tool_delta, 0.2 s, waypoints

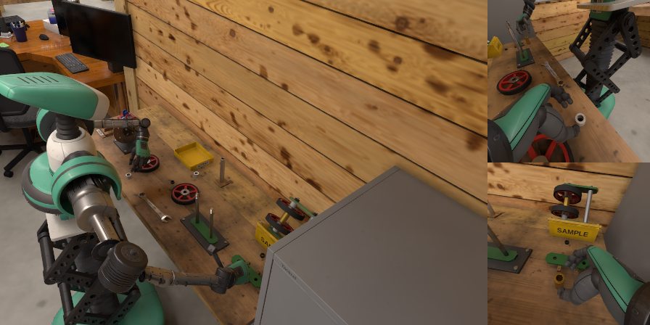R 35 1130 789, -26 86 43, 87 1 50, 44, tips 15 17 124, 24 76 125, 7 76 125, -10 40 66, -21 39 60. L -472 1151 1388, -44 86 -24, -50 -1 87, 44, tips 15 -17 124, 24 -76 125, 6 -76 125, -10 -40 66, -21 -39 60. Base. Camera 1218, 5 62 79, 100 -7 0

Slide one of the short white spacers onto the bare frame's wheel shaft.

R500500500500500500501t500500500i500499500m500500500r500501500l500500501 L500500505500500500501t500500500i500501500m500500500r500500500l500500500 B500500500
